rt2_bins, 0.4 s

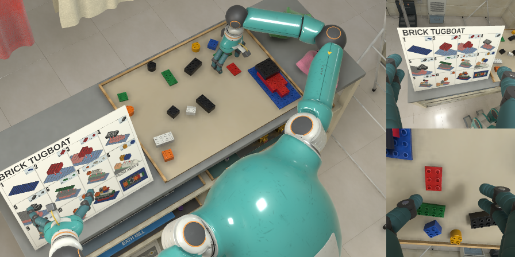R 499 -358 79, 0 2 -100, -2 100 2, 78, tips 0 -48 145, 12 47 147, -12 47 147. L 328 426 380, 72 -37 -58, -38 -92 11, 126, tips 0 75 145, 12 -74 147, -12 -74 147. Base. Camera -225 591 1720, 32 -36 -87, -68 -73 5

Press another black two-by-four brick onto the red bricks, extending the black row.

0 177 169 122 126 128 147 96 128 128 128 128 128 128 128 128 128 128 128 128 128 128 128 0 128 128 128 128 128 128 128 128 128 128 128 128
